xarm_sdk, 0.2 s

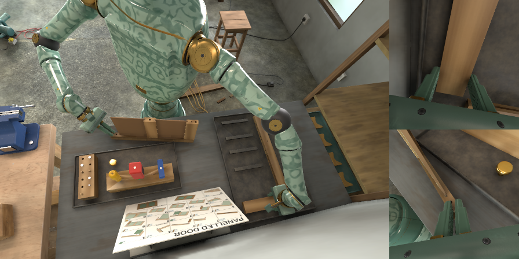R 363 -18 58, -12 71 -70, 98 18 0, 6. L 206 769 38, -3 3 -100, -72 -69 0, 49. Base. Camera 532 439 961, -41 -15 -90, -54 83 11
right.set_servo_cartesian([362.7, -18.0, 57.5, 179.7, -45.8, 100.4])
right.set_gripper_position(46)
left.set_servo_cartesian([205.6, 769.0, 37.9, 179.9, 2.7, -46.0])
left.set_gripper_position(380)
base.move(0.0, 0.0, 0.0)

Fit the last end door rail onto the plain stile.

right.set_servo_cartesian([361.7, -17.9, 58.3, 179.8, -45.1, 100.2])
right.set_gripper_position(0)
left.set_servo_cartesian([199.8, 761.3, 64.4, 180.0, 2.5, -46.0])
left.set_gripper_position(306)
base.move(0.0, -0.1, 0.0)
